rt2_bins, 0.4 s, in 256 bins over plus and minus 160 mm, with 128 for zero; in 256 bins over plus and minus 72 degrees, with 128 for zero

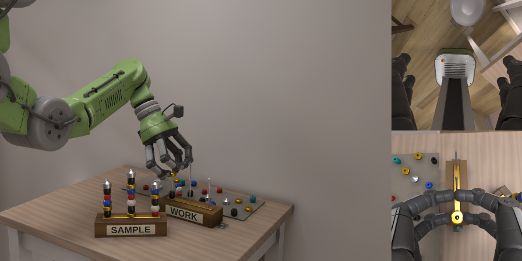R 294 -521 922, -38 -42 -83, -75 66 0, 0, tips 18 -9 130, 18 4 130, -18 16 130, -18 -15 130. L 459 -10 987, 0 0 -100, 0 -100 0, 126, tips 18 74 147, 18 -74 147, -18 -74 147, -18 74 147. Base. Camera -658 -377 1253, 96 -18 -23, -18 -98 3

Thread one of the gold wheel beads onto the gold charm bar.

0 128 127 102 128 128 128 251 128 122 129 128 135 129 128 130 128 128 126 128 128 128 128 128 128 128 0 128 128 128 128 128 128 128 128 128 128 128 128 128 128 128
